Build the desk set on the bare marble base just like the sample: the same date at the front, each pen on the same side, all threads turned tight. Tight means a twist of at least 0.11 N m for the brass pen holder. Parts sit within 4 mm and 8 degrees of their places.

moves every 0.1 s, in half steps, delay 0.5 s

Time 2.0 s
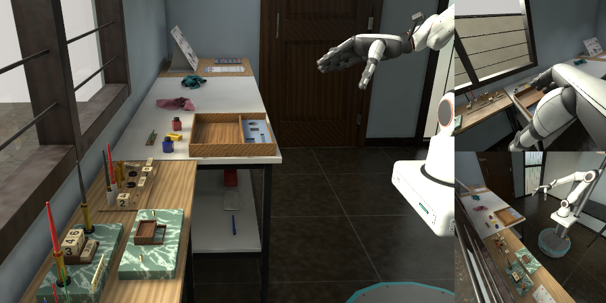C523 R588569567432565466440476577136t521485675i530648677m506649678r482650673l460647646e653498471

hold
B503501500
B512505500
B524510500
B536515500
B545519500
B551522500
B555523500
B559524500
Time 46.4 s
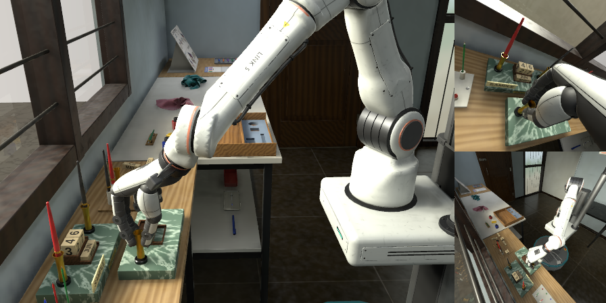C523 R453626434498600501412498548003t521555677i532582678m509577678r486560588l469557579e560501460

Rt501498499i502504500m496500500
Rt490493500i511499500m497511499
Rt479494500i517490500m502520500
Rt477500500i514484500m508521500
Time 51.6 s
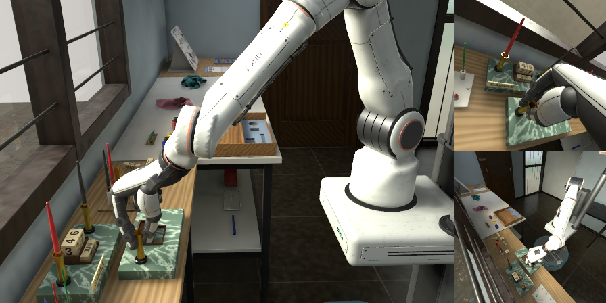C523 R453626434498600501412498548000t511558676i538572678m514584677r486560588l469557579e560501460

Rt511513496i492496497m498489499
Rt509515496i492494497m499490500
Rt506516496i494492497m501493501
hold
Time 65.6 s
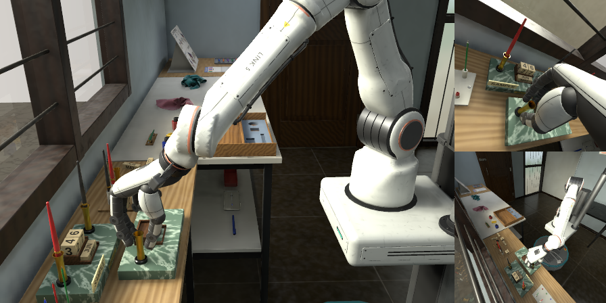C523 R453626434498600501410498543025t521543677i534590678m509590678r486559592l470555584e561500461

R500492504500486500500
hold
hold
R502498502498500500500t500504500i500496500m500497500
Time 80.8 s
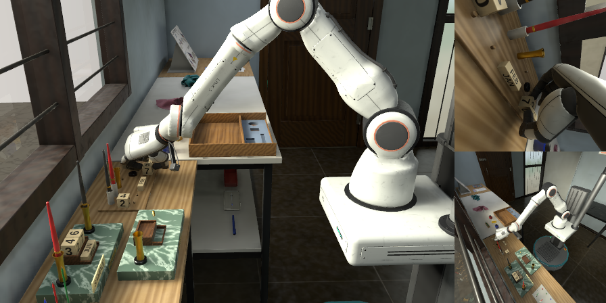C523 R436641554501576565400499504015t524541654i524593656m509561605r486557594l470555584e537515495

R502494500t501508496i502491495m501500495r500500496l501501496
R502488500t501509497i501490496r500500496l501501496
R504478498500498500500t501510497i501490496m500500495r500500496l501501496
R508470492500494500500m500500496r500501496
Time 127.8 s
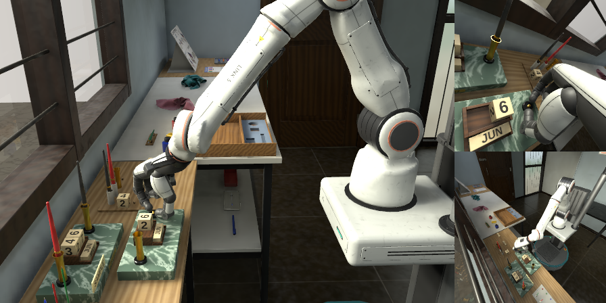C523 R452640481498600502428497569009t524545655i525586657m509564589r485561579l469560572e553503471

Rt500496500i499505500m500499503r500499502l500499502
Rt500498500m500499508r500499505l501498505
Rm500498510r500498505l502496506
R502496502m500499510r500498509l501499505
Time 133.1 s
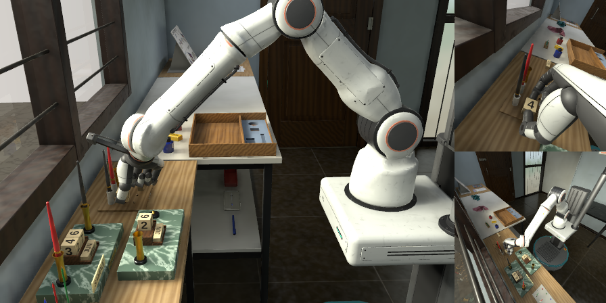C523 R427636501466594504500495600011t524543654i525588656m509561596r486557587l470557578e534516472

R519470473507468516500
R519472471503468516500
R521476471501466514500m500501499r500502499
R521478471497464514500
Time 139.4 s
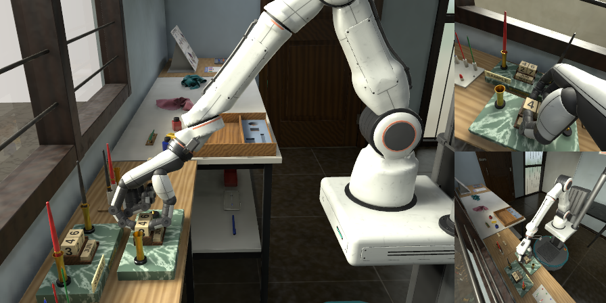C523 R450634452497593464400497500012t525543655i525588656m509564589r486561580l469559572e555501479

Rt499494500i499507500m500499507r500500504l500499502
Rt499497500i499505500m500497510r500499506l501497507
Rm500498511r500495507l501498504
R502496502m500500508r500497508l501498507
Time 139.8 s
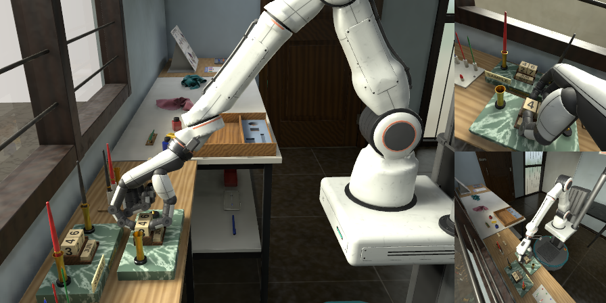C523 R450634452497593464400497500015t525541655i525590657m509564589r486561580l469559572e555501479

R502492502m500501505r500499506l501499506
R502482500m500500503r500501504l501499506
R502472500r500500503
R502464500
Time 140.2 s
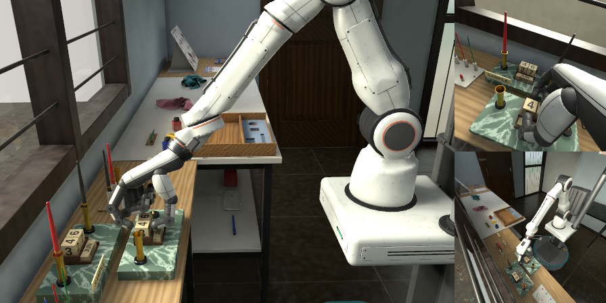C523 R450634452497593464400497500023t524535655i524597657m509562596r486561584l469558575e555501479

R502460500
R502462500
R502472502
R502484502
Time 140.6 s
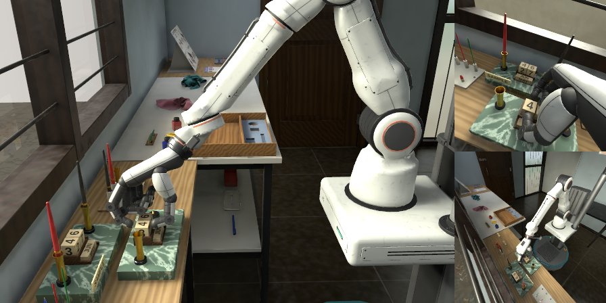C523 R450632452497593464400497500023t524536655i524597657m509562604r486558592l470555583e556500479

R502492500
hold
hold
hold
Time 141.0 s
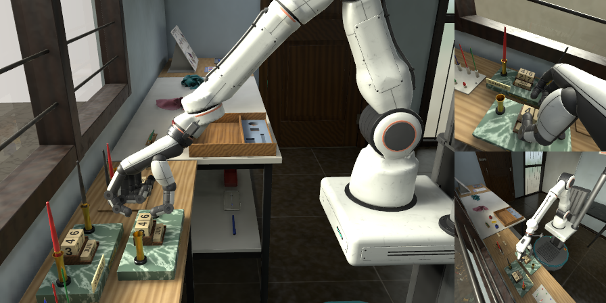C523 R450624452497593464400497500023t524536655i524597657m509562605r486557594l470555585e562498479

Rt500499502i499502504m499500502
Rt500490512i500514515m499502519
Rt500472521i501533521m498522550
Rt499460518i507542514m499565565
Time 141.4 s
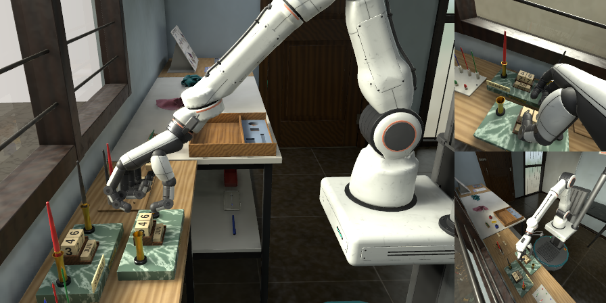C523 R450622452497593464400497500023t524536655i524597657m509562605r486557594l470555585e563498479

Rt498464507i507529504m501580547
Ri507511500m502551519
Rt499490498i505505499m502526501
Rm501511499
Ri501503499m500508499
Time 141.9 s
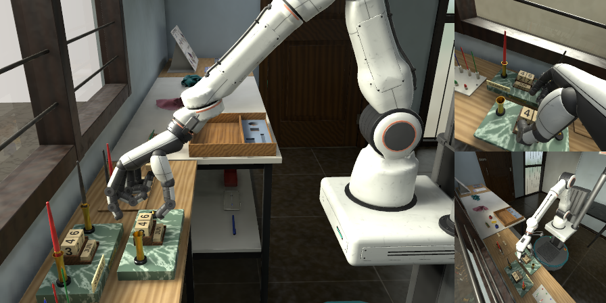C523 R450623452497593464400497500063t524515674i524625677m507573646r486557594l470555585e563498479

Rt499500500i500499500m500501500
R502498504t500506502i500493501m500493500
R504498506502502500500t500512501i500489500m500489500
R511498513502504500500t500511501m500489500
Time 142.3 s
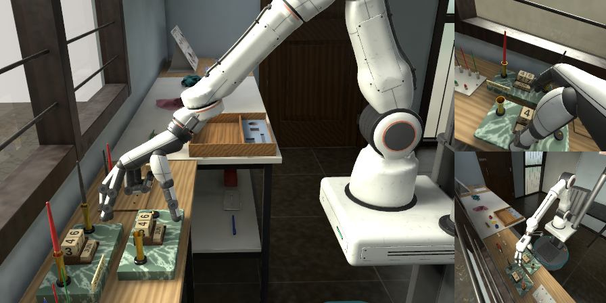C523 R450622452497593464400497500136t522486676i533646678m509644679r486557594l470555585e563498479

R523496519504506502500t500511500i500497498m500488500
R537494528506510502500t499511500i500494499m500488500
R551492534508512502500t500511500i500489500m500488500
R562492547512516503500t500511500i500489500m500488500
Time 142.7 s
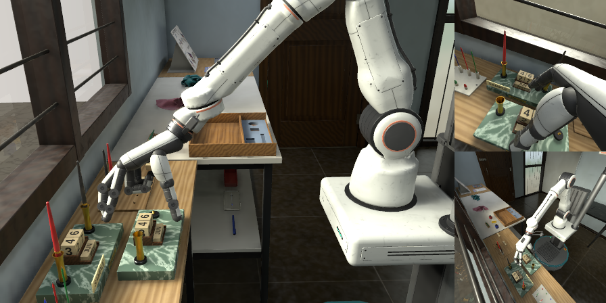C523 R450622453497593464400497500132t522488676i533639680m509644678r486557594l470555585e563498479

R569492559514520503500t500510500i500488500m500488500
R569490573516522501500t500510500i500489500m500488500
R556490583518524501500t500509500i500489500m500488500
R533494571516522501500t500509500i500488500m500488500
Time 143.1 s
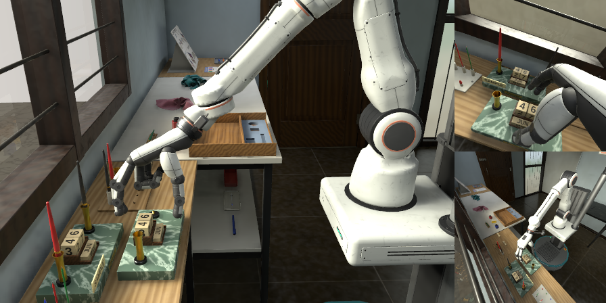C523 R456622458494594468400495506104t521504677i533630678m509628678r486557594l470555585e569496479

R512502549512516499500t500509500i500488500m500488500
R499506532508510496500t500510500i500488500m500487500
R497502528506508496500t500510500i500488500m500494500
R497500528506508496500t500511500i500494500m500495500
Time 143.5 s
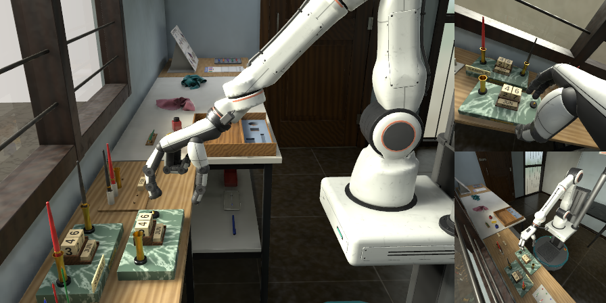C523 R469619472487597479402492520075t521517677i533615678m509612678r486557594l470555585e586492478

R497496528506508496500t500501500i500499500m500498500
R497496528506508496500t500504499i500497499m500495499r500500499l500500499
R480494545508512494500t500503500i500497500m500499500r499500500l500501500
R457492568510518492500t500505499m500498499l500500499
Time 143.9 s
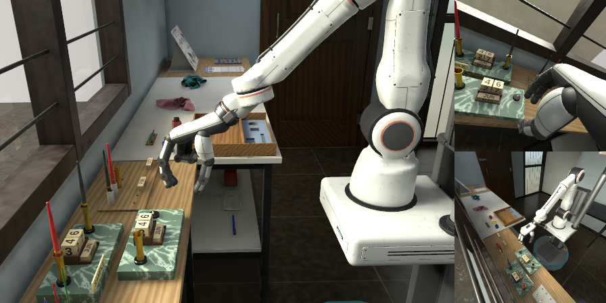C523 R472618483486598487405490531048t521529677i533599678m509596678r486557594l470555585e592492478

R439494577508520492500t500501500i500501500m500501500l500500501
R427494577508520492500t500501500i500499500
R417494572506520492500t500506499i500497499m500498499r500500498l501500499
R413494564506516494500t500502500i500499500m500501500r501500500l501500500
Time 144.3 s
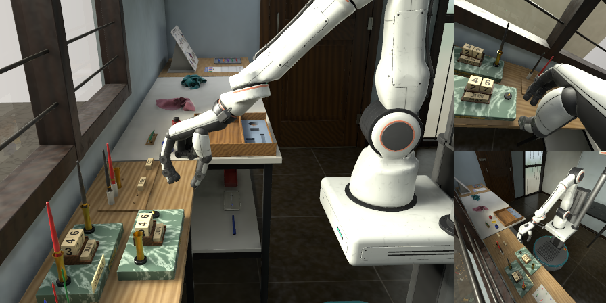C523 R471618489487599493407491537036t521536677i533593678m509591678r486557593l470555584e591492478

R411496560506514496500i500501500
R407498556504512498500m500502501r500500501
R408502552502512500500
R412504548502510500500
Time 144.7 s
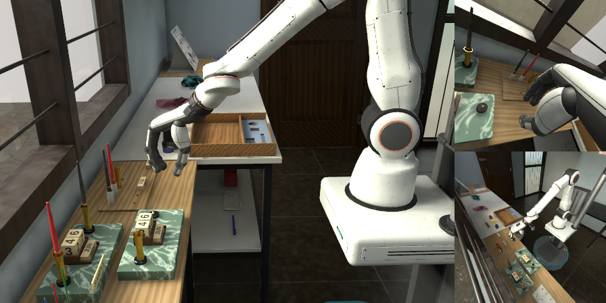C523 R457618506494600500413495549032t522539676i533592678m509592678r485557594l469556585e577494480

R424506539502508500500
R435508531502506502500
R451508522500504502500
R467510515500502500500
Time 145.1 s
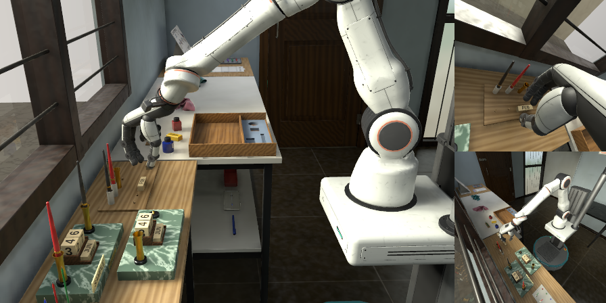C523 R438618518498600501418498557031t521541676i534592678m509593678r486557594l470555585e558500485

R480508509
R490506504500502502500
R498500502
hold
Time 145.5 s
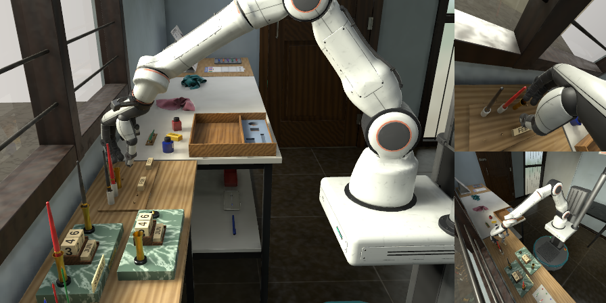C523 R422621526500600501421500562031t521540676i534592678m509593678r486557594l470555585e543509489

hold
R502510500
R502524500
R502532500
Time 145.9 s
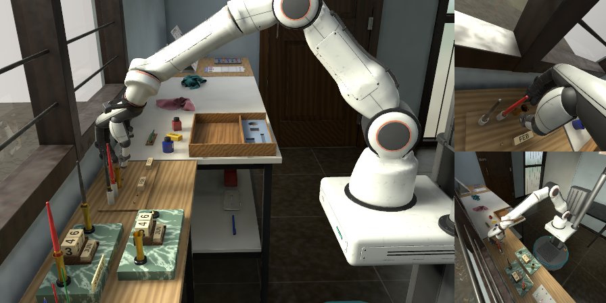C523 R418623527501600500422501563031t521540676i534592678m509593678r486557594l470555585e538513490

R502530500
R502526500
R502522500t500502500i500498500m500497500
R502516500t500505500i500496500m500495500
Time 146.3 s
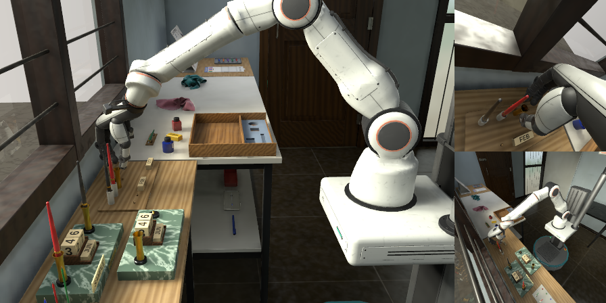C523 R418624527501600501422500563031t521540676i534592678m509593678r486557594l470555585e538513490

R502510500i500496500m500495500
R502504500t500504500i500495500m500495500
Rt500503500i500495500m500495500
Rt500503500i500495500m500495500
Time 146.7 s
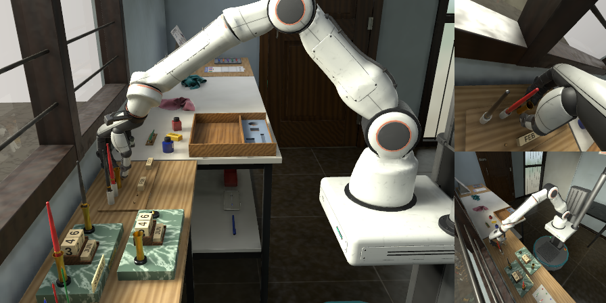C523 R418631527500600500422500563031t521540676i534592678m509593678r486557594l470555585e536515491

Rt500504500i500495500m500495500
Rt500504500i500495500m500495500
Rt499504500i500495500m500494500
Rt499504500i500495500m500494500
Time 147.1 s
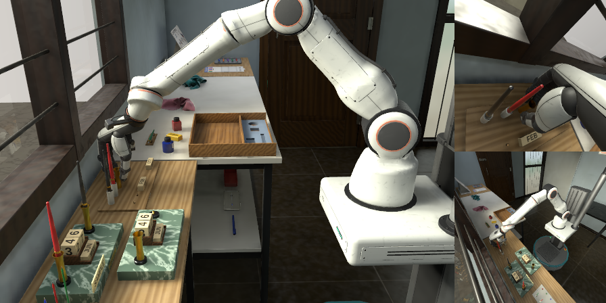C523 R418633527500600500422500563019t522546676i534587678m509586678r486557594l470555585e535516491

Rt500502499i500499499m500499499
Rt501507497i499497498m500497497r500500497l500500498
Rt501513496i498495498m500495497r500500496l501500496
Rt501514496i498494498m499493497r500500496
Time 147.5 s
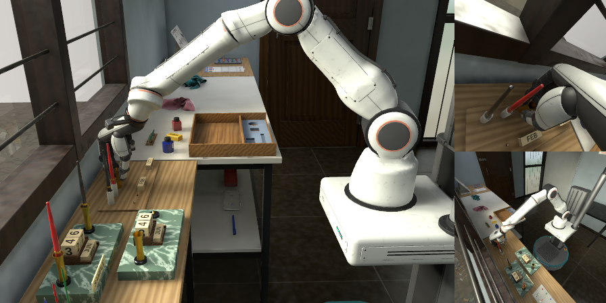C523 R418633527500600501422500563009t522550676i534581678m509580678r486557594l470555585e535516491

Rt501511497i499494498m499495498r500500496l501501496
R502494500t501507498i499495498r500500496l501501496
R502492500m500496498r500501496
R502482500r500501496l500501497
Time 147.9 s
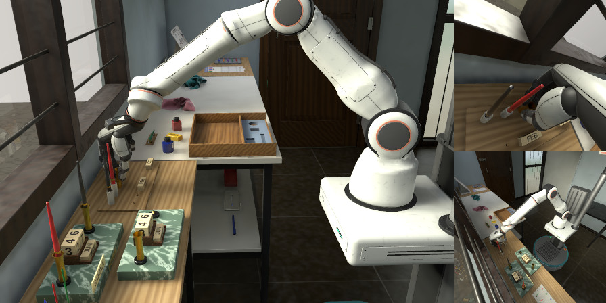C523 R418633527500600501422500563005t522552676i534579678m509578678r486557592l470556584e535516491

R504472498r500501496l500501497
R512464495500504500500
R529464485500510500500r499501497l500501497
R547466472500516500500t500509497i499494498r499501497
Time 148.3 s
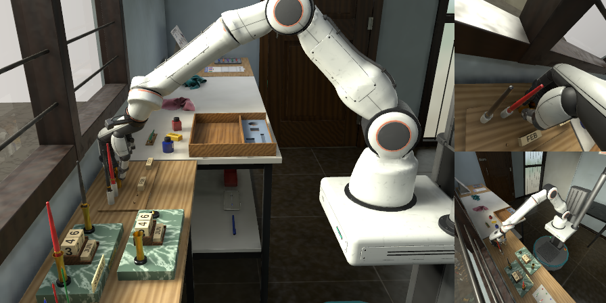C523 R418633527500600501422500563004t522553676i534579678m508577678r486557587l470557578e535516491

R564468461500522498500t500508497r499502498l500501498
R576472451500526498500t500510497m500496498r500502498l500501499
R583476444500528498500t501511497i498493498m500495498r500502499
R585478436500530498500t501512496r500502499
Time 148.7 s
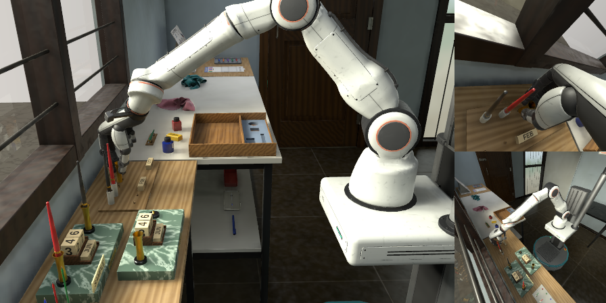C523 R420627527500600501424500565004t522553676i533579678m509577677r486558583l470558575e537514490

R581480431500530498500i498492497m500494497
R575484425500530496500t501512496
R570486419498534496500
R554492414498532496500
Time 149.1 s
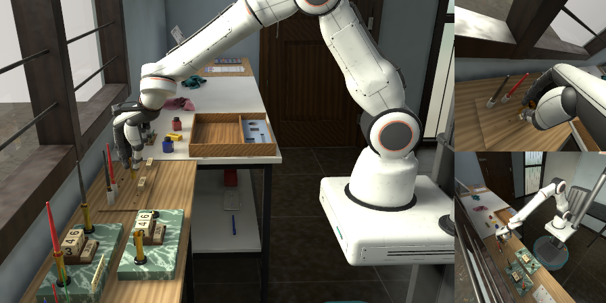C523 R434621518500600501436499577004t522553676i534579678m509577677r486560580l469559572e547506485

R534500413498528494500
R510508418498520496500
R489516433498508496500
R480524453
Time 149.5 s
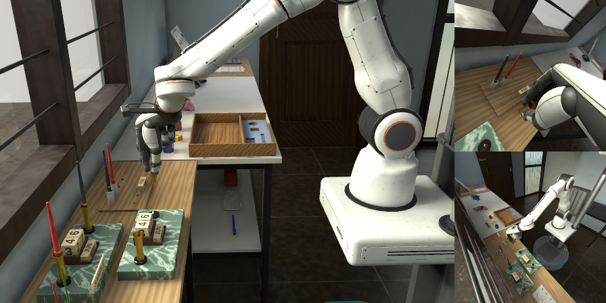C523 R451617502499600501455498589003t522553676i533579678m509577677r486561579l469559572e559499478

R481526473
R488520489
R496512496
R500506498t500510497i499493498m499495498
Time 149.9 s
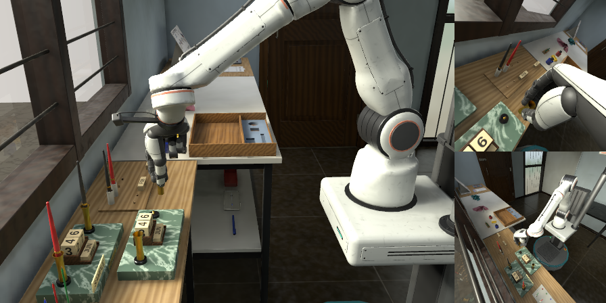C523 R456617485499600502472498596003t522553676i533579678m509577677r486561579l469559572e559500471

Rt500508498i499494498m500496499
hold
R502498502
hold
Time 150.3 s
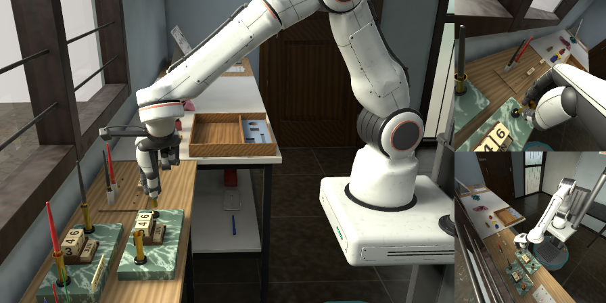C523 R452622480501600501472499596003t522553676i533579678m509577677r486561579l469559572e552503468

hold
R500500502
R500504502
R500506502
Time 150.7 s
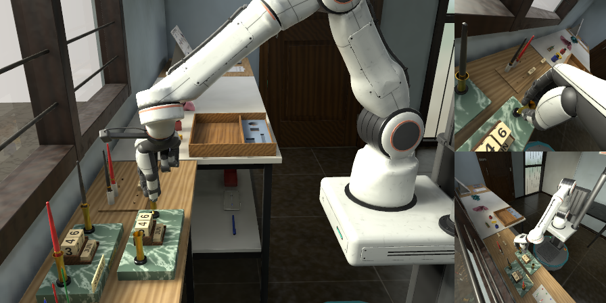C523 R452623479501600501472500596004t521553676i534579678m509577678r486561579l469559572e551504468

R502506502
R502506502
R502508500
R502508500
R502506500
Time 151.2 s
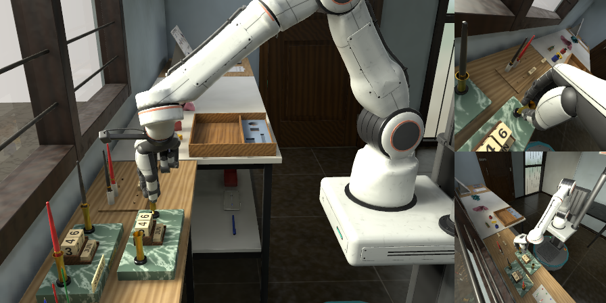C523 R452624479501600501472500596004t521553676i534579678m509577678r486561579l469559572e551504468

R502496500t501510497i499493498m499494497
hold
hold
hold
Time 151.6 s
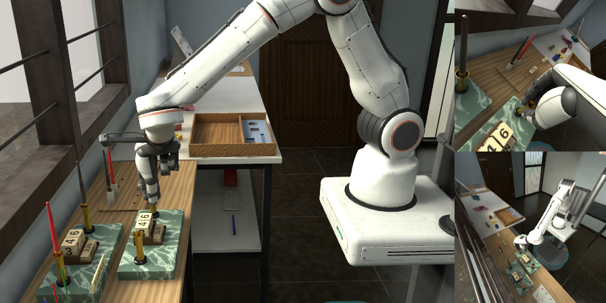C523 R452626479501600501472500596004t521553676i534579678m509577678r486561579l469559572e550504468

hold
hold
Rt501508498i499495498m500497499r500500501l500500501
Rt500498500i503501500m497501500r500499502l500499502
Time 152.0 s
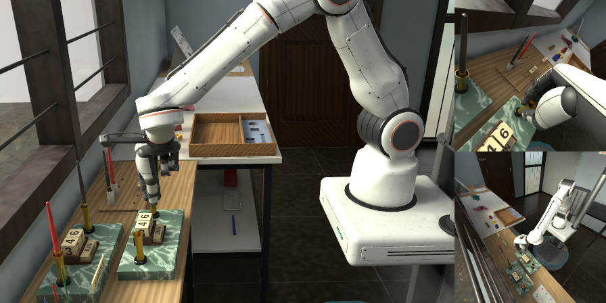C523 R452626479501600501472500596003t521553676i534578678m509577678r486561579l469559572e550504468

Rt500495500i504502500m496502500r500499503l501499503
R502498502t498496500i504501500m498503500r500499503l501499503
Rt495498500i503498500m501505500r500500503
Rt493501500i503495500m504506500l500500502
Rt494501500i501495500r500500502
Rt498505499i499495499m503500499l501500502
Rt502510498i495494498m502494498r500499502
Rt505514497i493493498m502491497
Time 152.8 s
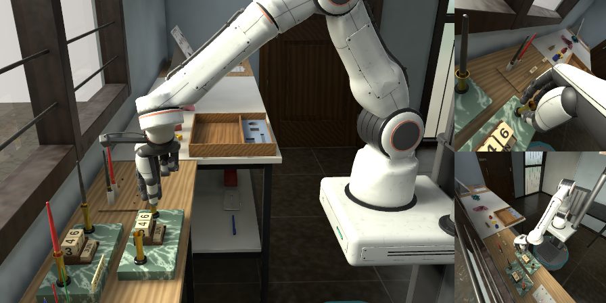C523 R452626479501600501472500596009t520549676i539579678m505580678r486560583l469558576e550504468

Rt507511498i495498500m501490497
Rt507510498m499491497
Rt508510498i497499499m498491498l500500501
Rt509511497i496498498m497490498r500500501
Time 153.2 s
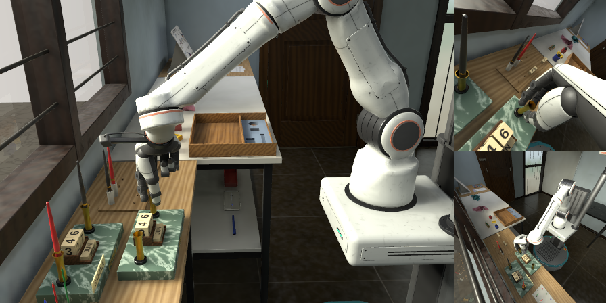C523 R452626479501600501472500596005t514552676i540573677m510584677r486560586l469558578e550504468

Rt510512496i495498497m497489498
Rt510513496i494497497m497489499
Rt509514496i493495496m499490499
Rt506515496i494493496m500493500
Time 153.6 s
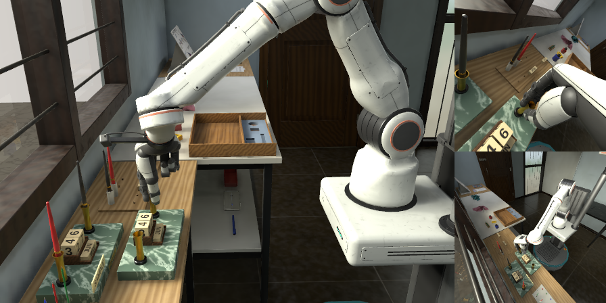C523 R452625479501600501472500596002t516554676i536574678m512580677r486559587l469558579e550504468

Ri495492496m501495500
Rt504504500i496501500m500496500
Rt505501500i498504500m497496500
Rt505500499i499505500m496497500
